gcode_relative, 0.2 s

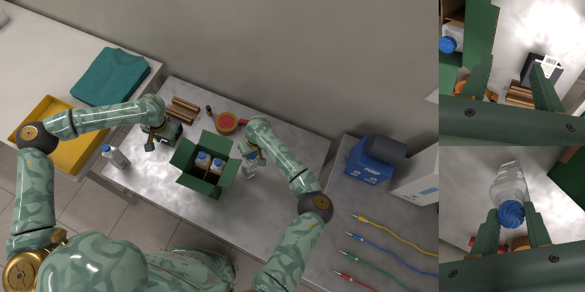R 555 -197 933, -1 0 -100, -58 81 1, 30. L 502 114 1042, -1 -1 -100, 19 98 -2, 47. Base. Camera 156 -168 1887, 39 10 -91, 20 -98 -2

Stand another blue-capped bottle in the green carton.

T1 G91 G1 X0.0 Y0.0 Z0.0 A0.1 B-0.2 C0.0 S25.7
T2 G91 G1 X-5.5 Y44.3 Z-8.0 A-0.1 B-0.4 C-3.7 S49.2
